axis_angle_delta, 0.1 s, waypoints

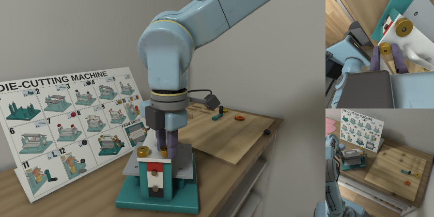R 427 223 146, -1 1 -100, 98 -21 -1, 24. Base. Camera 227 464 336, 63 -70 -32, -75 -66 -3

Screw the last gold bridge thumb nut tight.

position: 0.7 0.7 0.0; rotation: -0.01 0.01 -1.00 47.5; gripper: 1.9
base: 0.0 0.0 0.0
